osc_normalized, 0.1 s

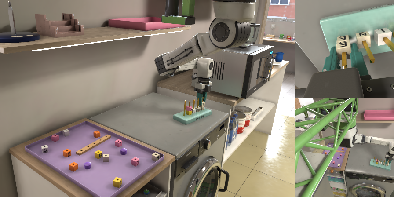R 624 -386 71, 0 1 -100, 13 99 1, 23. Base. Camera -88 896 624, 62 -70 -35, -74 -67 3

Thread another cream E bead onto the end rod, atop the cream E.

[0.000, 0.000, 0.000, 0.000, 0.000, 0.000, 0.18, 0.000, 0.000, 0.000]
